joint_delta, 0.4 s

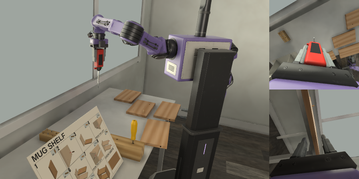R joints 29 33 44 88 -129 99 15, 178 -59 769, 66 76 0, 0 0 100, 50. L joints 62 133 123 119 76 110 -28, 249 551 1162, 0 0 -100, 26 -96 0, 46. Torso joints 845. Base. Camera -1038 844 1458, 87 -36 -34, -36 -93 7

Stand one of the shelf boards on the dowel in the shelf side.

R520481502502534473515500 L499500503499500502499490 B500500500
